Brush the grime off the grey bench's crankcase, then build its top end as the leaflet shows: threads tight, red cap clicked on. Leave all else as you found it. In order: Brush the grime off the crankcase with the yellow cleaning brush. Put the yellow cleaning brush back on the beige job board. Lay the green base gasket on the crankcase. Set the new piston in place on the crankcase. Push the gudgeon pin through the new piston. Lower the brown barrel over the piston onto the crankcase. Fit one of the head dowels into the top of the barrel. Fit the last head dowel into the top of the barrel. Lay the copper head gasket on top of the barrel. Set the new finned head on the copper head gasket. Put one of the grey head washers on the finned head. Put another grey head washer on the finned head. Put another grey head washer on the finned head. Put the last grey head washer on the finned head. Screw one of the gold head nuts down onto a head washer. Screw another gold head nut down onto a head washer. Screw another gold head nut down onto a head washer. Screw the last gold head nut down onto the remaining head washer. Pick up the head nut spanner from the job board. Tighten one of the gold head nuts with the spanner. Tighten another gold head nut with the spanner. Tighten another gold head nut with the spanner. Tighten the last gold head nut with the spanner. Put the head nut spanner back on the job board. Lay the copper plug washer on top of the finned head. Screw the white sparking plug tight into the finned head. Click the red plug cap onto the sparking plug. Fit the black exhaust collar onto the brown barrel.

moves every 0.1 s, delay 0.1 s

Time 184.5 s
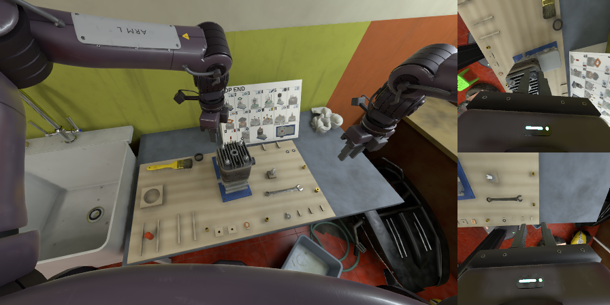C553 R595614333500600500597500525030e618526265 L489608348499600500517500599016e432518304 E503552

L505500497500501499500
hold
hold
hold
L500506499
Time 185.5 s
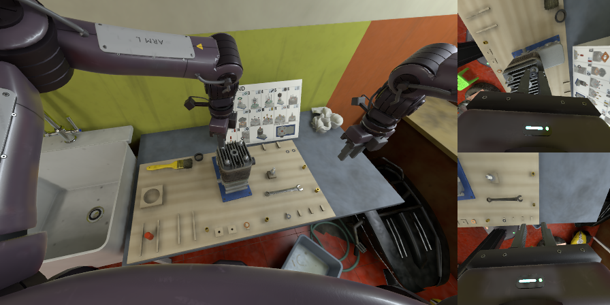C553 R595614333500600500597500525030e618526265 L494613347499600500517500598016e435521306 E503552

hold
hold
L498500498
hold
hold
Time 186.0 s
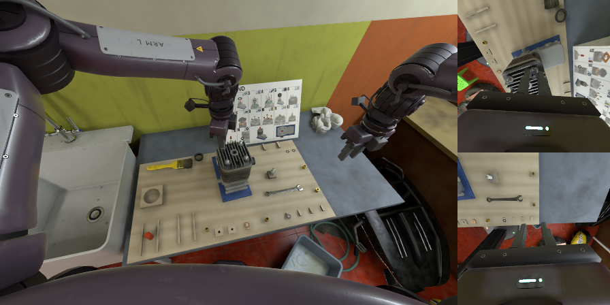C553 R595614333500600500597500525030e618526265 L494614347500600500518500598016e435521306 E503552

L499499499
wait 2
L499501499
L499503499
L499504499
L499504499
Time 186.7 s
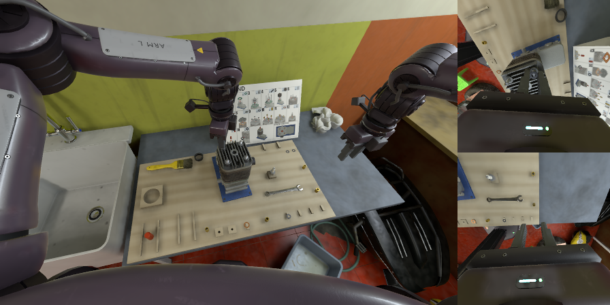C553 R595614333500600500597500525030e618526265 L494615347500600500518500598016e435522306 E503552

L499504499
L498504498
L498504498
L499504499
L499503499
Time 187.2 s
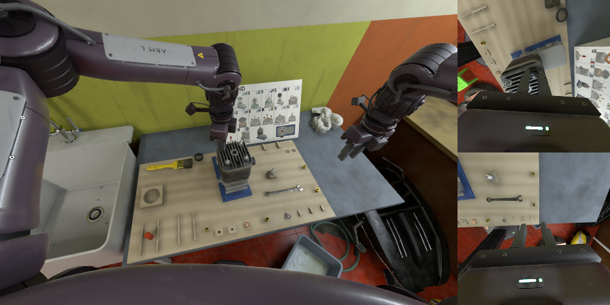C553 R595614333500600500597500525030e618526265 L494617347500600500517500598016e435523307 E503552

L499503499
hold
hold
L499501499500500499511
hold
L498501499500500500500
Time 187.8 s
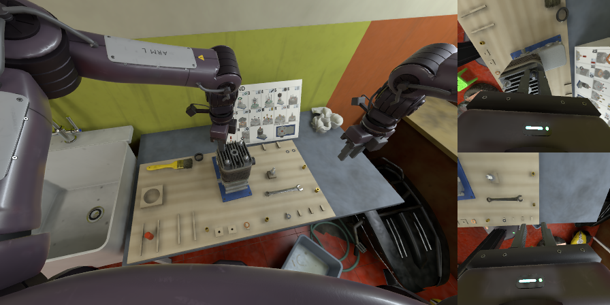C553 R595614333500600500597500525030e618526265 L494618347500600500517500598016e435524307 E503552

hold
L499501498
hold
R498500498 L499499498
R496503496 L499494498
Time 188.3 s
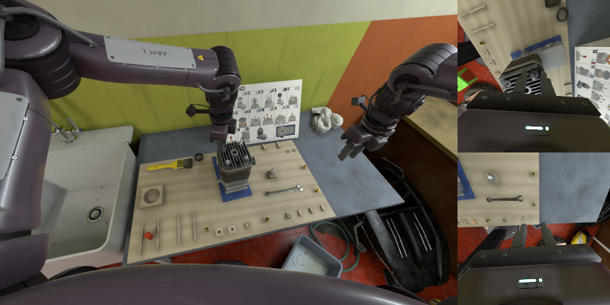C553 R595614333500600500597500525030e618526265 L494618347500600500517500598027e435524307 E503552

R493508494 L498487499500500500503
R487516490 L492478498
R482525485500501500500 L482474497
R476533481e503517505 L464479496e474486489
R472538478500501500500e504524507 L448487495e463489486
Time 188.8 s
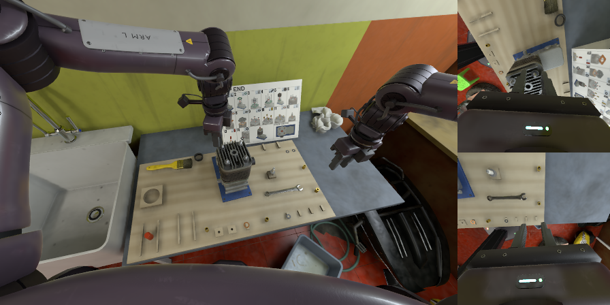C553 R587626327500600500597500524030e619531265 L485608346500600500517500598030e427518303 E503552

R471540477500501500500e502524509 L442491495e459494483
R471541477500501500500e499523511 L441492495
R471542477e498528512 L441494495
R472542477501501500500e497530512 L442498494
R472541477e492524517 L443504494
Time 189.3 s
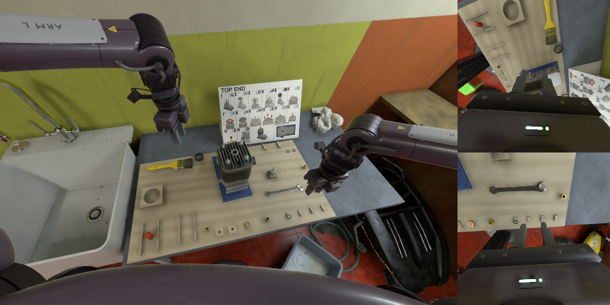C553 R572649315500600500598500522030e620545271 L454604344500600500518500598030e404516291 E503552

R473539478500501500500e488518521 L443508495
R476535480500501501500 L443512495
R480529483 L444514495
R487519489 L451512495
R493511493500501500500 L460510495
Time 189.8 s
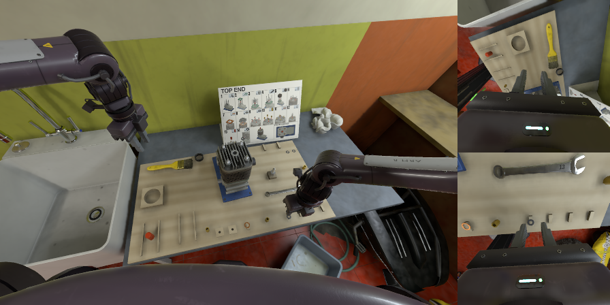C553 R560668305500600500598500521030e615555279 L424612342500600500518500598030e388523279 E503552

R497504496 L473506496
L485503498
L494501499
R501500499
hold
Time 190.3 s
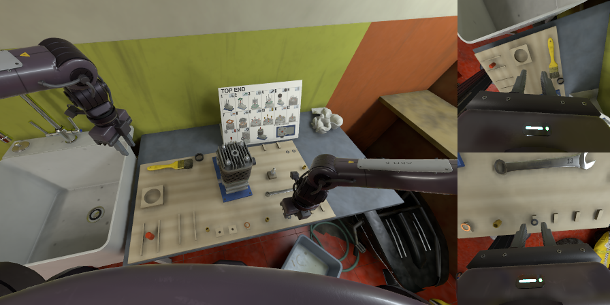C553 R559669305500600500598500520030e614556280 L415614341500600500517500598030e384526276 E503552

hold
L500499499
hold
R501499500
R502500500
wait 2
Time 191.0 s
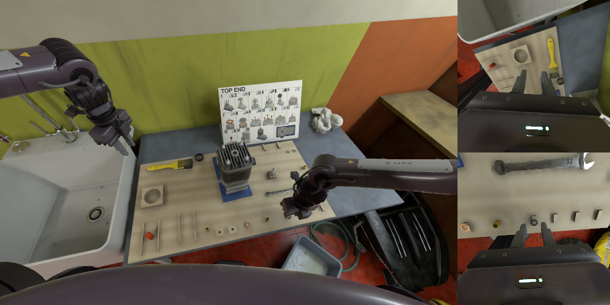C553 R559669305500600500598500520030e615556279 L415614341500600500517500598030e384526276 E503552

hold
R500505499
R500511499
R500513499e499511501
R501512498e500512499
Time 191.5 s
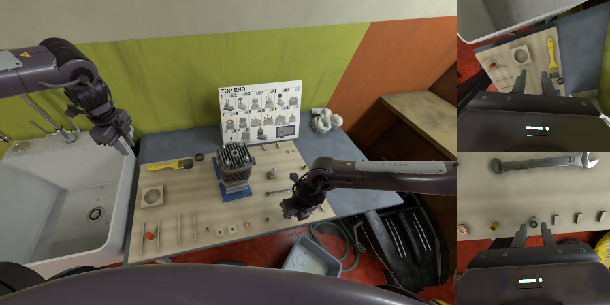C553 R559672305500600500598500520030e614558280 L415614341500600500517500598030e384526276 E503552

R501507498e499507500
hold
L500499498
hold
R500499499501500500470
hold
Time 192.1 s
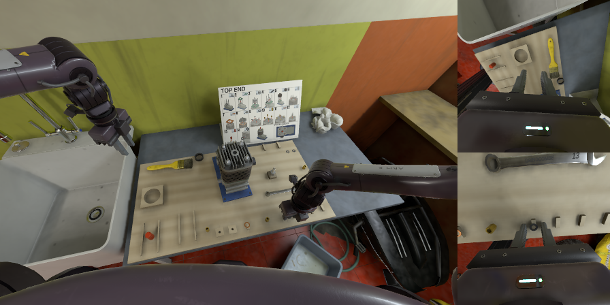C553 R559675305500600500598500520030e614561279 L415614341500600500517500598030e384526276 E503552

hold
hold
hold
hold
hold
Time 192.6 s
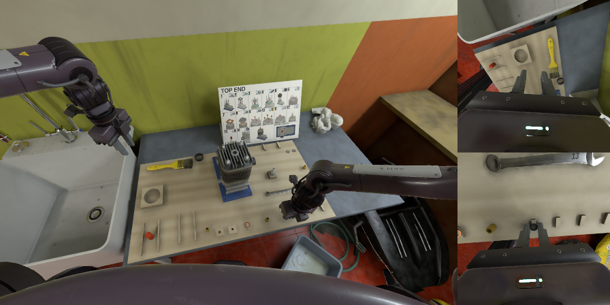C553 R559675305500600501598500520016e614560279 L415614341500600500517500598030e384526276 E503552

hold
R500494499
R499486500500499500500
R496475502
R491465506500498500500
R482457512500496500500
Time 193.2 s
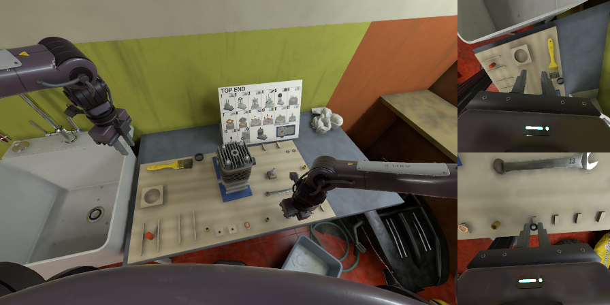C553 R558669305500600501598500521016e615558278 L415614341500600500517500598030e384526276 E503552

R475453516499494500500e485479519
R473451518499494500500e482476520
R473451518500494500500e479477519
R473451518500494500500e477469518 Le504497503
R473451518500493500500e471458517
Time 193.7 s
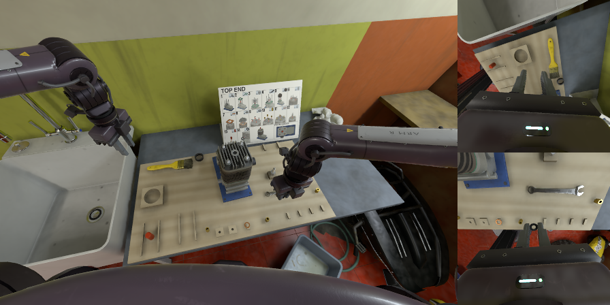C553 R544640315500600500595500532016e606542288 L415614341500600500517500598030e385525276 E503552

R473451518500493500500e469455513
R473452518500494500500e469457508
R470454520500494500500e469465507
R468460522500494500500e463469507
R468473522501494500500e461477508
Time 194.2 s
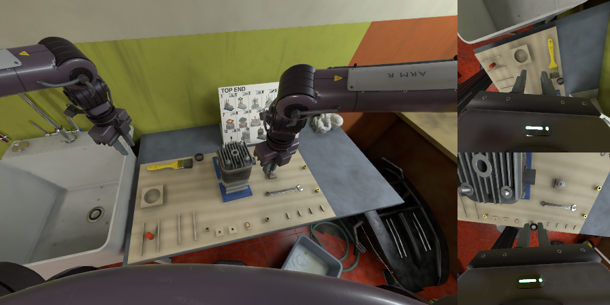C553 R530616325500600500591500543016e592523292 L415614341500600500517500598030e385525276 E503552

R469485521501495500500e463490511
R477494515500497501500e473498510
R487499509500498501500
R496500503
R500499500
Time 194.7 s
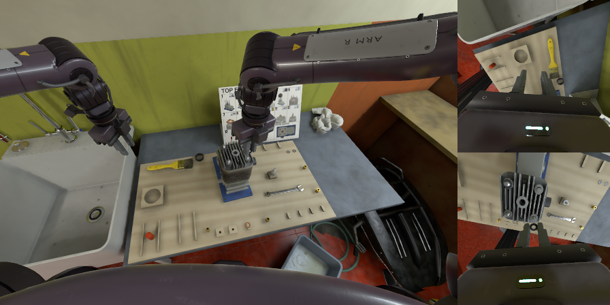C553 R515608335500600500587500550016e576517296 L415614341500600500517500598030e385525275 E503552

hold
hold
R501506499
R502512499
R502514498
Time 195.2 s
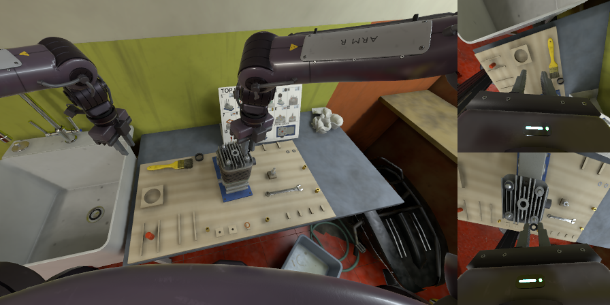C553 R515610336500600501587500550016e576518297 L415614341500600500517500598030e385525276 E503552

R502513498501500500500
R502508499
hold
hold
hold
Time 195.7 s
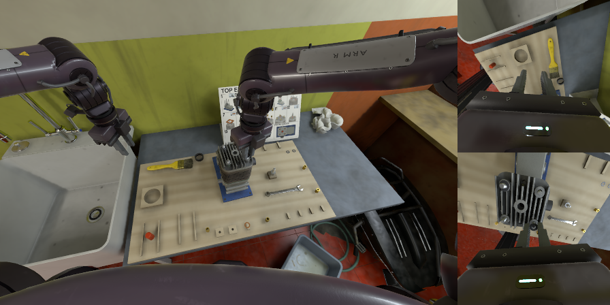C553 R515615335500600501587500550016e576520298 L415614341500600500517500598030e385525276 E503552

R501501498
R501503498
R501505498
R501505499
R500505499
R500505498
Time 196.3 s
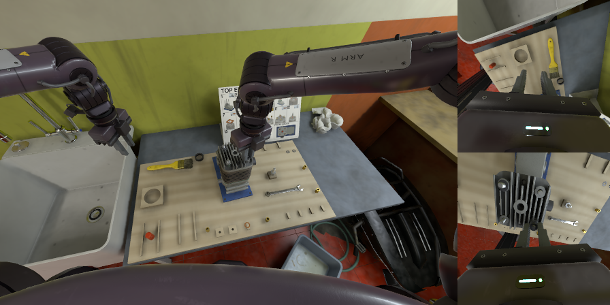C553 R515617335500600501587500550016e576522298 L415614341500600500517500598030e385525275 E503552

R501504498
R501504498
hold
R501499499
hold
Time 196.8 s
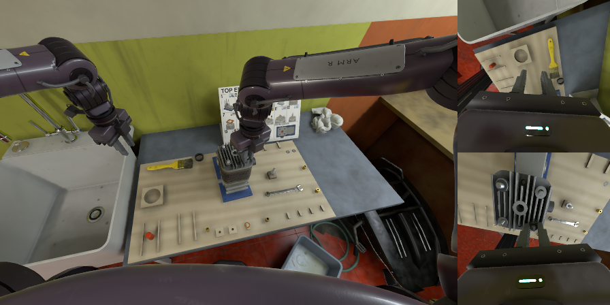C553 R515619335500600501587500550016e576523299 L415614341500600500517500598030e385525276 E503552

hold
hold
hold
hold
R501500498500500500511
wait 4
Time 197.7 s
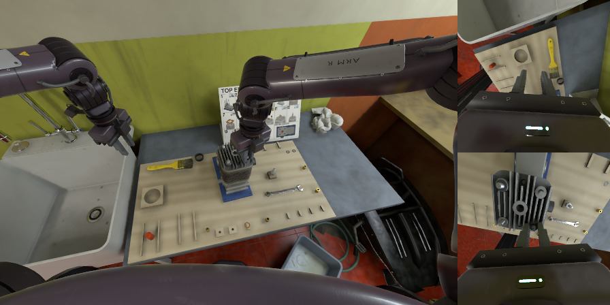C553 R515619335500600501587500550024e576523299 L415614341500600500517500598030e385525275 E503552

R501499499
hold
R501495499
R501489499
R508482498500500500503
R517476495
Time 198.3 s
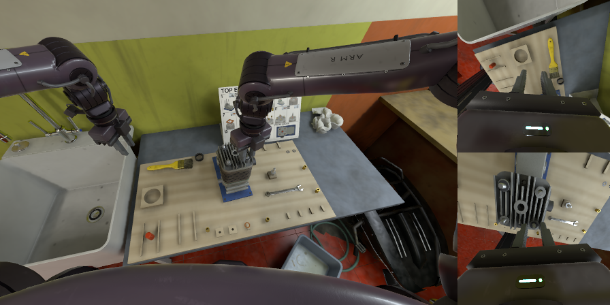C553 R516614335500600501587500550027e577521297 L415614341500600500517500598030e385525275 E503552

R533477492
R549484490e537492479
R559490488500501500500e542495474
R561492487e542499471
R560498487499501500500e539505471
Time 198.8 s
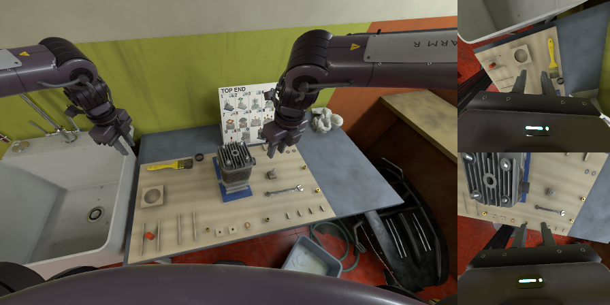C553 R542606330499600501587500549030e599517284 L415614341500600500518500598030e385525276 E503552

R559505488e536510472
R557514489500501499500e533514473
R555522489500501499500e529517474
R554526489500501500500e525520475
R553527488500501500500e523521475
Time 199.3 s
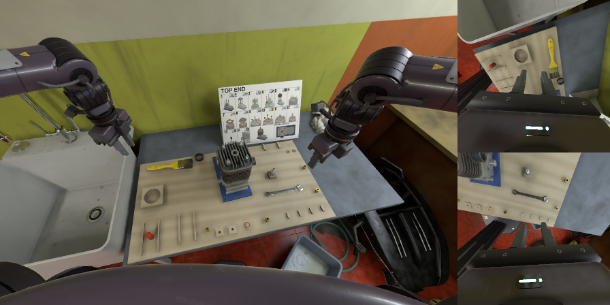C553 R573615325499600501588500547030e617525267 L415614341500600500517500598030e385525276 E503552

R553527488500501499500e520521476
R553528489500501499500
R553528489e515526478
R552528489500501500500e513528478
R552528489e510527480
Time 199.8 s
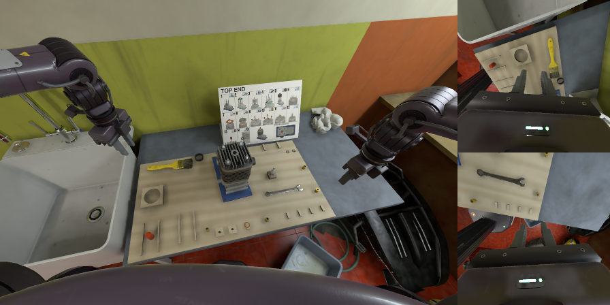C553 R603631319499600500589501546030e627540252 L415614341500600500517500598030e384525276 E503552

R553527489500501499500e507524484
R553527489500502499500e504519489
R552528489
R551527490
R551526490500501499500
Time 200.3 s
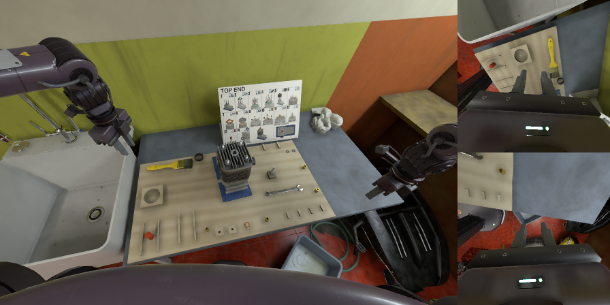C553 R632647313499600500590501544030e630549245 L415614341500600500517500598030e384525276 E503552

R552527489e499509507 Le502500503
R551527489
R547525490501501500500
R541521493
R531516493500501499500
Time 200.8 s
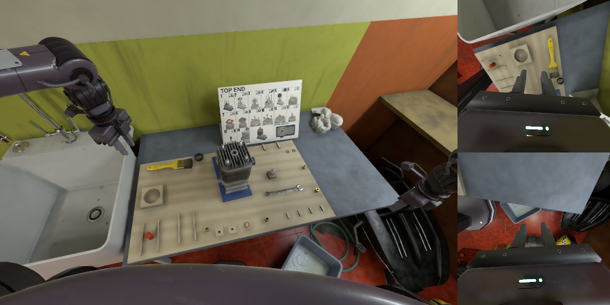C553 R659662308499600500590501543030e628554252 L415614341500600500517500598030e384525276 E503552

R520509495
R509504498
hold
R499499499
hold
hold
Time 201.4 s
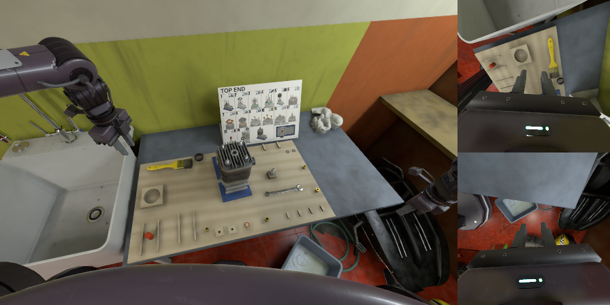C553 R665665307500600500591500542030e627556255 L415614341500600500517500598030e384525276 E503552

hold
hold
R498498499
hold
R498498498
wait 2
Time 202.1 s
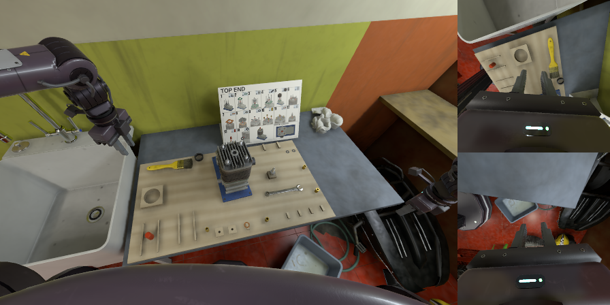C553 R665665307500600500591500542030e627556254 L415614341500600500517500598030e384525276 E503552

B500500501
B500500508
B500500519
B500501532
R498498500 B500502544
B499502554
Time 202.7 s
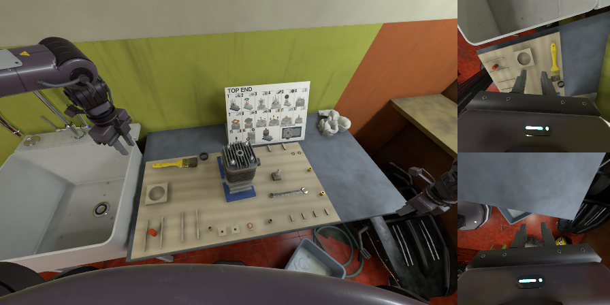C553 R664665307500600500591500542030e626556257 L414614341500600500518500598030e382525274 E503552

B499501562
B499501568
B500502572
B500502573
B499502573
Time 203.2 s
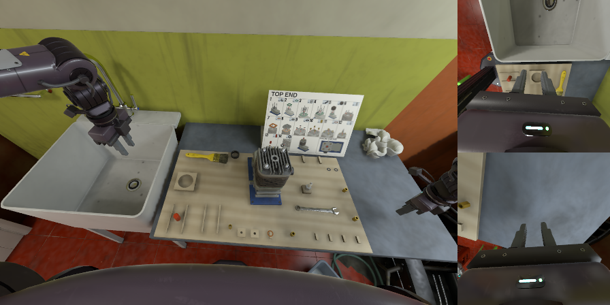C553 R665665307500600500591500542030e626556258 L415614341500600500517500598030e382525273 E503552

B499502570
B499502565
B500502557
B500501548
B500501537
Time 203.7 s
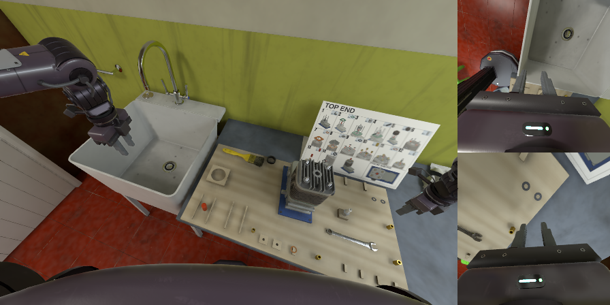C553 R665665307500600500591500542030e628556255 L415614341500600500517500598030e384525276 E503552

B499501526
B500500513
hold
hold
hold
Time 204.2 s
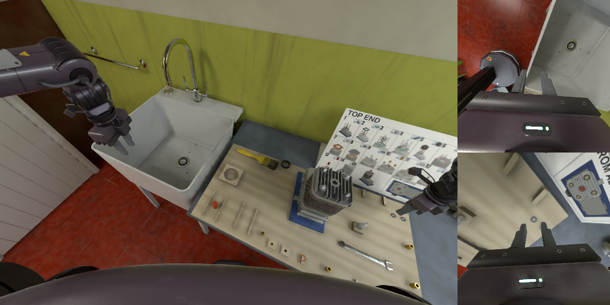C553 R665664307500600499591500542030e628556255 L415614341500600500518500598030e385525276 E503552

hold
hold
hold
E490500
E464500
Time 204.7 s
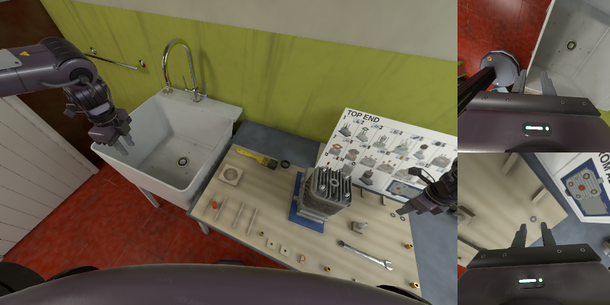C553 R665665307500600500591500542030e627556255 L415614341500600500517500598030e384525276 E503552

E432500
E408500
E401500
E415500
E445500
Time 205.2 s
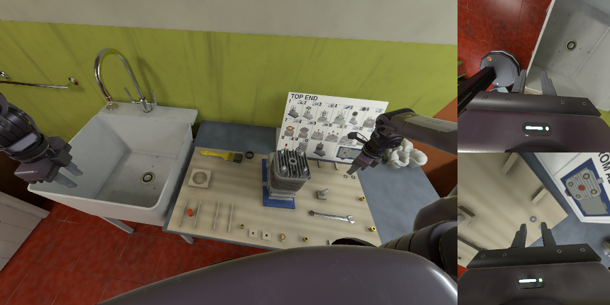C553 R629665359500600500571500571030e612556297 L382614305500600500483500598030e376525234 E483552

hold
hold
hold
hold
hold
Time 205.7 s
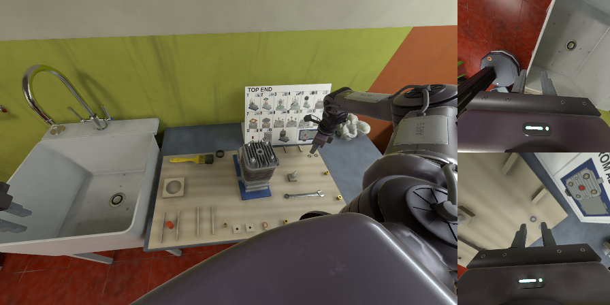C553 R602665382500600500556500583030e597556317 L370614282500600500464500593030e378525210 E472552

hold
R500505498
R500512498
R500519497
R499522498
R499519498
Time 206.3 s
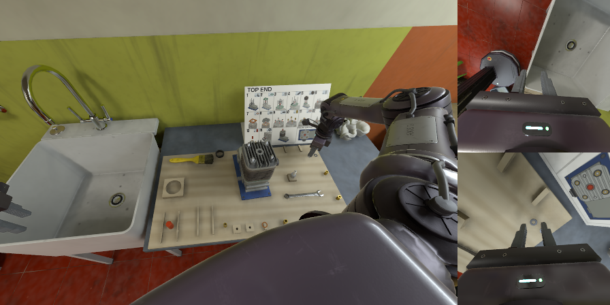C553 R602673381500600499556500583030e594560319 L370614282500600500464500593030e378525210 E472552

R500513499
R500506498501501500500
R499501498
hold
hold
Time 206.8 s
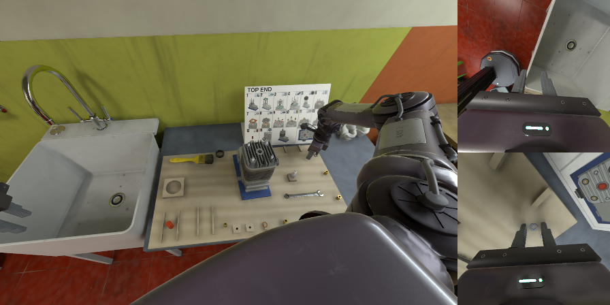C553 R602676381500600500557500582029e593562320 L370614282500600500464500593030e378525210 E472552

R499501498500499500471
hold
R500501498500500500500
hold
hold
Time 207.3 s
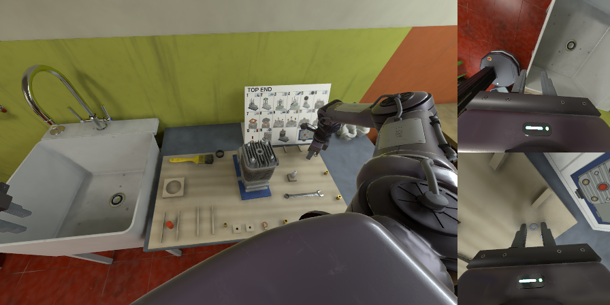C553 R602676381500600500556500583022e593562320 L370614282500600500464500593030e378525210 E472552

hold
R500501499
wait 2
R500495499
R499488499
R494476497500498500500
